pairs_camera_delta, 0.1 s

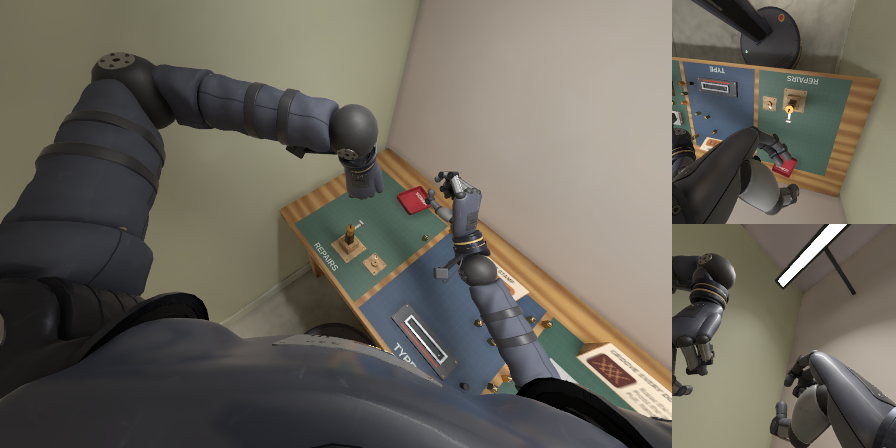R 224 -96 523, -45 -70 55, 11 -66 -75, 11, tips 17 28 107, 18 66 108, 6 43 74, -10 40 66, -22 39 60. L 59 -124 541, 20 -45 87, -9 -90 -44, 33, tips 15 -23 124, 24 -71 125, 6 -71 125, -10 -40 66, -21 -39 60. Base. Head 12 60. Camera 735, 0 -51 -86

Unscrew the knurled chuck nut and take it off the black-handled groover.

R: position x=-6 y=+25 z=+39 rotation rx=-16.9 ry=+5.4 rz=-2.3 grip=-1 thumb thumb_x=+0 thumb_y=+0 thumb_z=+0 index index_x=+0 index_y=-1 index_z=+0 middle middle_x=+0 middle_y=+0 middle_z=+0 ring ring_x=+0 ring_y=+0 ring_z=-1 little little_x=+0 little_y=+0 little_z=+0 | L: position x=+2 y=+26 z=+27 rotation rx=-9.0 ry=-2.6 rz=+12.8 grip=+1 thumb thumb_x=+0 thumb_y=+0 thumb_z=+0 index index_x=+0 index_y=+1 index_z=+0 middle middle_x=+0 middle_y=+0 middle_z=+0 ring ring_x=+0 ring_y=+0 ring_z=+0 little little_x=+0 little_y=+0 little_z=+0 | base forward=+0 left=+0 turn_left=+0.0
